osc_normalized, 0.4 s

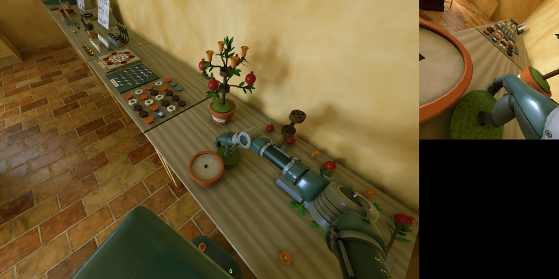R 513 225 865, 1 4 -100, 23 97 4, 42, tips 15 18 124, 23 73 125, 6 75 125, -10 43 56, -22 42 51. Base. Camera 116 41 1512, 50 34 -79, 56 -83 0

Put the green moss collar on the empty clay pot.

[-0.002, -0.001, 0.074, 0.000, 0.000, 0.000, 0.44, 0.000, 0.000, 0.000, 0.000, 0.000, 0.000, 0.000, 0.000, 0.000, 0.000, 0.000, 0.000, 0.000, 0.000, 0.000, 0.000, 0.000, 0.000]
